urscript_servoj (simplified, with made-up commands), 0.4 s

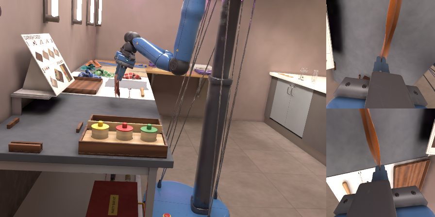R joints -9 0 114 2 -97 -96, 479 -142 1022, 27 8 -96, 92 26 29, 2. L joints -34 1 113 -13 -103 -44, 429 39 1022, 27 8 -96, -92 -26 -29, 2. Torso joints 840. Base. Camera 124 1554 1286, 3 -97 -26, -99 -6 10
right: servoj([-0.1646, -0.0003, 1.9860, 0.0328, -1.6973, -1.6741])
right: rq_move(249)
left: servoj([-0.5924, 0.0106, 1.9752, -0.2238, -1.7890, -0.7730])
left: rq_move(249)
set_torso([0.840])
set_base([0.000, 0.000, 0.0000])

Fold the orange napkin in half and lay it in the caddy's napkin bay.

right: servoj([-0.1581, 0.0959, 1.8983, 0.0527, -1.6823, -1.7337])
right: rq_move(247)
left: servoj([-0.5601, 0.0738, 1.9254, -0.2511, -1.7932, -0.7594])
left: rq_move(248)
